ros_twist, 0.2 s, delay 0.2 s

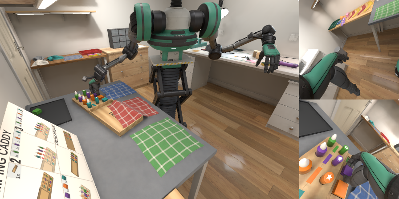R 7 -556 33, -2 0 -100, -76 -64 1, 29, tips 15 26 124, 24 70 125, 6 70 125, -10 43 56, -22 41 51. L 240 503 221, 0 0 -100, -94 34 0, 96, tips 15 12 123, 21 -106 124, 4 -106 125, -13 -107 122, -28 -104 102. Base. Camera 940 -320 512, -84 14 -52, 18 98 -2

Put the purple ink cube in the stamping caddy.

right_twist: {linear: {x: 0.000, y: 0.000, z: -0.004}, angular: {x: 0.00, y: 0.00, z: 0.00}}
right_gripper: {position: 0.015}
right_thumb: {thumb_x: 0.000, thumb_y: 0.000, thumb_z: 0.000}
right_index: {index_x: 0.000, index_y: 0.000, index_z: 0.000}
right_middle: {middle_x: 0.000, middle_y: 0.000, middle_z: 0.000}
right_ring: {ring_x: 0.000, ring_y: 0.000, ring_z: 0.000}
right_little: {little_x: 0.000, little_y: 0.000, little_z: 0.000}
left_twist: {linear: {x: 0.000, y: 0.000, z: 0.000}, angular: {x: 0.00, y: 0.00, z: 0.00}}
left_gripper: {position: 0.096}
left_thumb: {thumb_x: 0.000, thumb_y: 0.000, thumb_z: 0.000}
left_index: {index_x: 0.000, index_y: 0.000, index_z: 0.000}
left_middle: {middle_x: 0.000, middle_y: 0.000, middle_z: 0.000}
left_ring: {ring_x: 0.000, ring_y: 0.000, ring_z: 0.000}
left_little: {little_x: 0.000, little_y: 0.000, little_z: 0.000}
cmd_vel: {linear: {x: 0.000, y: 0.000}, angular: {z: 0.00}}
